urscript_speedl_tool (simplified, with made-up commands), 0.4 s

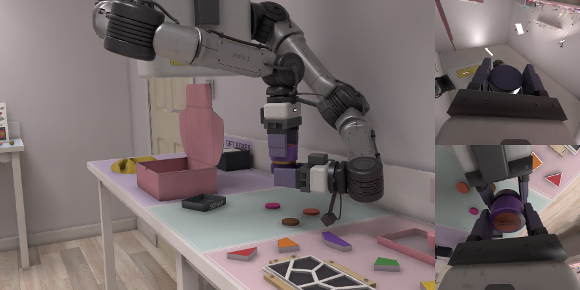R 142 149 1000, 0 100 0, -49 0 -87, 59. L 143 205 1000, -89 0 46, -46 0 -89, 58. Base. Camera 1165, 0 13 99, 100 3 0

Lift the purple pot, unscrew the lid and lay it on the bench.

right: speedl(in_tool([-0.040, -0.007, -0.051, 0.00, 0.00, 0.18]), a=5)
right: rq_move(122)
left: speedl(in_tool([0.000, 0.000, 0.000, 0.00, 0.00, 0.00]), a=5)
left: rq_move(124)
set_base([0.000, 0.000, 0.000])
